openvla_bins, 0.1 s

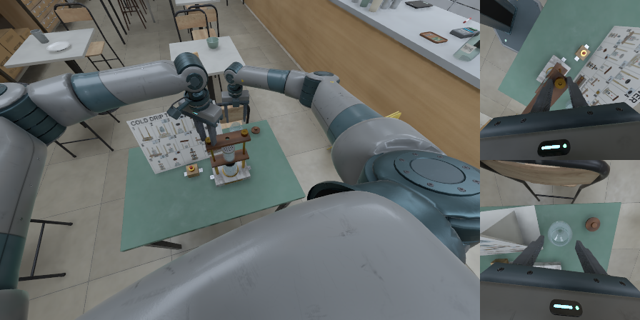R -23 -224 885, 0 52 86, 99 -9 5, 82. L -120 -78 612, 0 52 85, -88 -40 25, 37. Base. Camera 803, 0 -52 -86

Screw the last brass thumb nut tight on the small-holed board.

128 128 128 128 128 128 163 128 128 128 128 107 93 73 128 128 128
